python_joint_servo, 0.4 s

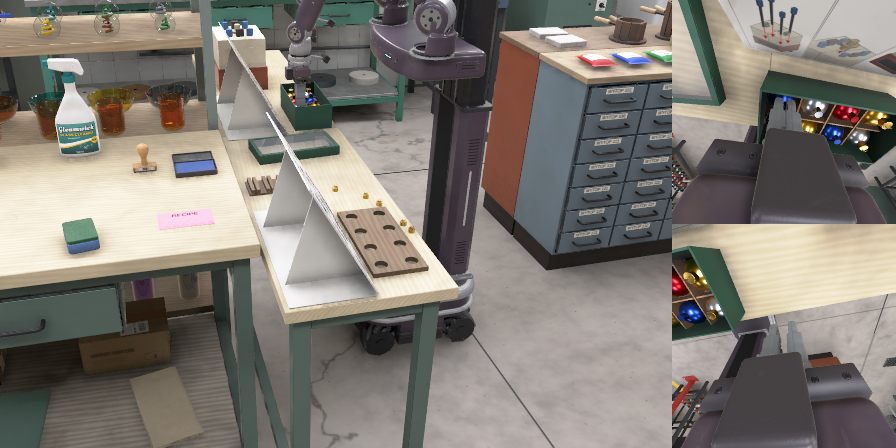R joints 32 8 51 104 -1 16 -31, 306 -345 131, 0 -1 -100, 0 -100 1, 13. L joints -35 40 31 83 0 27 35, 397 -49 85, -1 1 -100, -1 -100 -1, 4. Torso joints 794. Base. Camera 882 2032 841, -25 -84 -49, -96 27 2
right.servo_j([0.561, 0.144, 0.897, 1.807, -0.025, 0.288, -0.538])
right.gripper.move(0.013)
left.servo_j([-0.614, 0.696, 0.548, 1.444, -0.003, 0.463, 0.610])
left.gripper.move(0.004)
torso.move(0.794)
base.move(0.000, 0.000, 0.000)

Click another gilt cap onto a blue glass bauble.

right.servo_j([0.560, 0.148, 0.896, 1.803, -0.025, 0.290, -0.537])
left.servo_j([-0.611, 0.723, 0.553, 1.428, -0.003, 0.449, 0.607])
left.gripper.move(0.000)
